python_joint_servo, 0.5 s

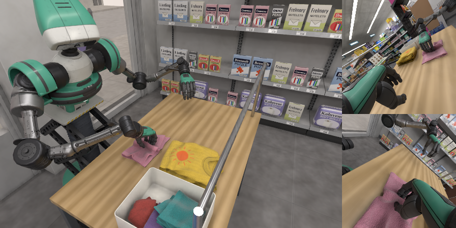R joints 60 38 -56 101 85 -70 -43, 475 -35 21, 1 4 -100, -2 100 4, 9, tips 16 40 122, 21 63 125, 4 64 124, -13 61 122, -27 63 110. L joints 25 38 18 100 89 -85 -51, 523 317 117, 23 -34 -91, -53 74 -41, 32, tips 15 -23 125, 21 -70 126, 4 -71 125, -12 -71 122, -28 -73 109. Torso joints 171. Base. Camera 931 -614 666, -40 74 -55, 89 46 -2
right.servo_j([1.055, 0.665, -0.976, 1.768, 1.485, -1.223, -0.756])
right.gripper.move(0.009)
right.move_thumb(0.016, 0.040, 0.122)
right.move_index(0.021, 0.063, 0.125)
right.move_middle(0.004, 0.064, 0.124)
right.move_ring(-0.013, 0.061, 0.122)
right.move_little(-0.027, 0.063, 0.110)
left.servo_j([0.432, 0.663, 0.306, 1.739, 1.546, -1.483, -0.883])
left.gripper.move(0.032)
left.move_thumb(0.015, -0.023, 0.125)
left.move_index(0.021, -0.070, 0.126)
left.move_middle(0.004, -0.071, 0.125)
left.move_ring(-0.012, -0.071, 0.122)
left.move_little(-0.028, -0.073, 0.109)
torso.move(0.171)
base.move(0.000, 0.000, 0.000)

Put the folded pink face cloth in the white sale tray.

right.servo_j([1.066, 0.666, -0.970, 1.775, 1.490, -1.236, -0.744])
right.gripper.move(0.000)
right.move_thumb(0.017, 0.049, 0.119)
right.move_index(0.021, 0.055, 0.123)
right.move_middle(0.004, 0.061, 0.123)
right.move_ring(-0.013, 0.059, 0.122)
right.move_little(-0.028, 0.061, 0.110)
